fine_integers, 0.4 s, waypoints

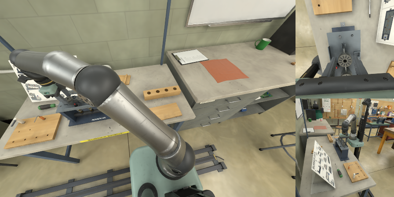R 418 498 204, 0 1 -100, 100 1 0, 44. Base. Camera 5 135 635, 59 -12 -80, -20 -98 0
41768,49761,20400,-22110,-22248,-65,4351,0,0,0

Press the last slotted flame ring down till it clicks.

41755,49428,21288,-22115,-22249,-62,4351,0,-5,-1
